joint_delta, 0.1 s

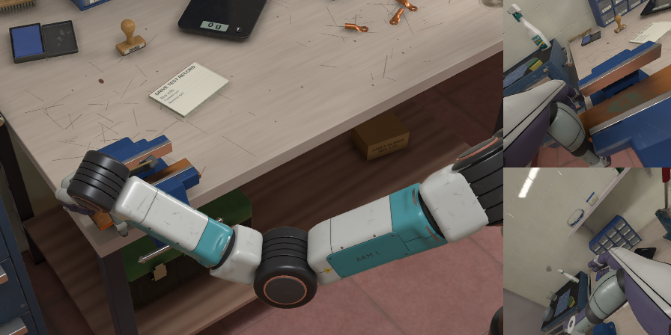R joints 111 23 -65 121 -136 77 -17, 464 130 1358, 35 93 -9, 92 -36 -13, 93, tips 15 -10 122, 21 103 119, 4 105 123, -13 105 119, -28 101 98. L joints 42 38 32 76 37 -100 -27, 521 573 944, 1 -16 -99, -100 -4 0, 65, tips 15 10 122, 15 -103 119, 6 -36 87, -8 -32 78, -18 -32 70. Torso joints 363. Camera -372 936 2014, 55 -42 -72, -62 -79 -1

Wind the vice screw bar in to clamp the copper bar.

L509506497496501494501500t500500500i500500500m500500500r500500500l500500501
